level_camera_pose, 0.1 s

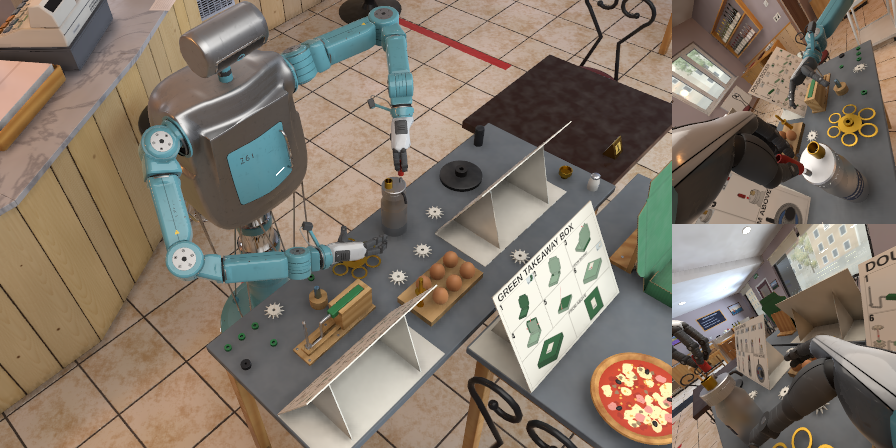R -20 1305 1164, 37 34 87, 92 -1 -39, 96, tips 15 -12 123, 21 106 124, 4 106 126. L 91 1233 1357, 3 100 -6, 1 6 100, 7, tips 16 -36 124, 21 -57 124, 3 -58 125. Base. Camera 1486, -5 73 68, 100 7 0
R495826541537534587592499461096t500500500i500500500m500500500 L523808589503600494501506600007t500500500i500500500m500500500 B500500500

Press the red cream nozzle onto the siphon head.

L523808589503600494501506600000t500484495i499508497m501509496
